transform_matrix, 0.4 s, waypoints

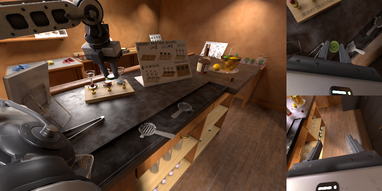R 531 -232 246, 84 12 -53, 14 -99 0, 76. L 316 483 212, 29 18 -94, 53 -85 0, 30. Base. Head 48 30. Camera 101 67 382, 58 64 -50, 74 -67 0
right matrix: 0.526 0.136 0.840 0.531 0.072 -0.991 0.115 -0.232 0.847 0.000 -0.531 0.246; gripper: 0.076
left matrix: 0.798 0.531 0.286 0.316 0.498 -0.847 0.183 0.483 0.340 -0.003 -0.941 0.212; gripper: 0.030
base: 0.000 0.000 0.000
head: 0.836 0.523

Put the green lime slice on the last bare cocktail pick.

right matrix: 0.525 0.130 0.841 0.530 0.071 -0.991 0.109 -0.232 0.848 0.002 -0.529 0.247
left matrix: 0.800 0.529 0.283 0.314 0.496 -0.848 0.186 0.483 0.339 -0.008 -0.941 0.211; gripper: 0.029
base: 0.067 0.000 0.001
head: 0.834 0.523
